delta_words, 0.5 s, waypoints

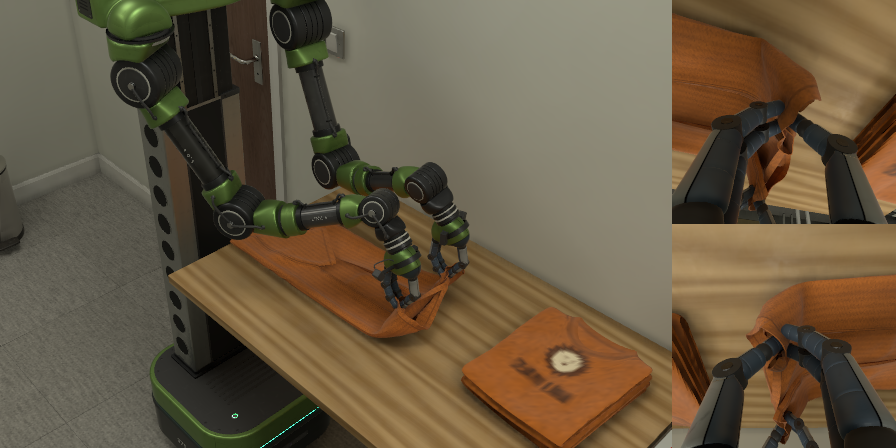R 146 1214 1413, 1 100 -1, -72 1 69, 0, tips 0 -8 146, 12 5 147, -12 5 146. L 264 1214 1524, 1 100 -1, 84 -1 -54, 0, tips 0 9 146, 12 -8 146, -12 -5 147. Base. Camera 2109, 0 58 82, 100 0 0

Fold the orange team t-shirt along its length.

R left 38 up 66 away 35 tipnear 4 tipright 5t500517491i500486493m500488494 L left 37 up 66 away 35 tipnear 3 ccw 1 tipright 5t500484492i500512495m500513494 B500500500
